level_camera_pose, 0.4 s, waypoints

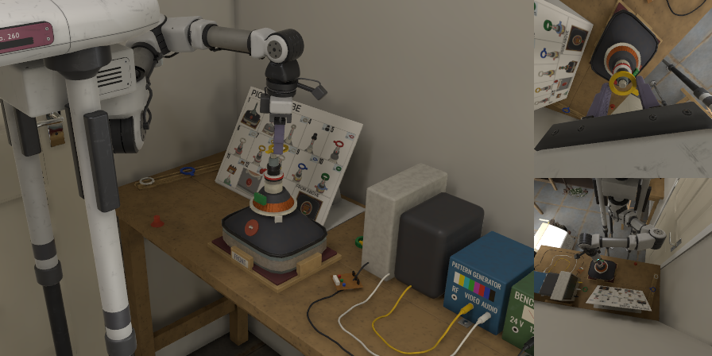R 24 583 1352, -5 100 1, -1 1 -100, 45. Base. Camera 1635, 0 44 90, 100 0 0
R506646588495600501499501400045 B500500500

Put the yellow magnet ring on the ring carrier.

R503654589495600501499501400041
